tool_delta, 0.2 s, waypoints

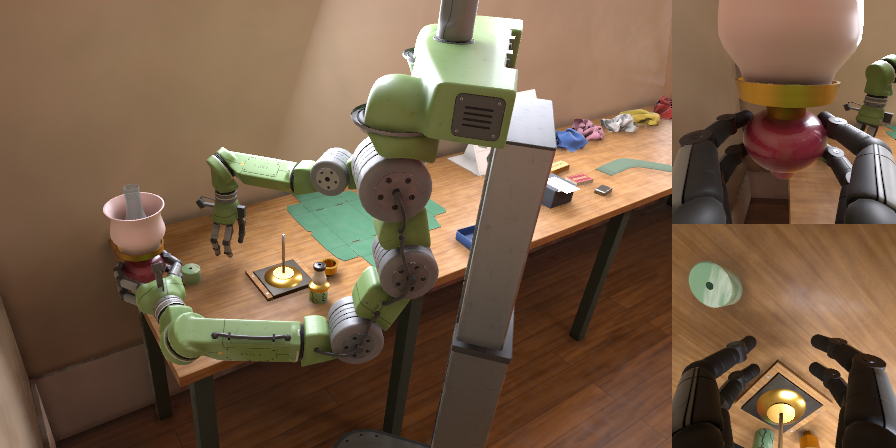R -263 890 1330, 0 100 0, 24 0 97, 60, tips 19 -38 147, 18 38 146, -18 38 147, -18 -38 146. L -375 710 960, -55 0 83, 83 -1 55, 71, tips 19 45 147, 18 -43 146, -18 -41 147, -18 43 147. Base. Camera 972, 3 52 86, 100 -5 0

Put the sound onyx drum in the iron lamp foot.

R498499498500500500501i500500500m500500500r500500500 L503501497500501500485t499479497i509535492m509533492r509464491 B531504548
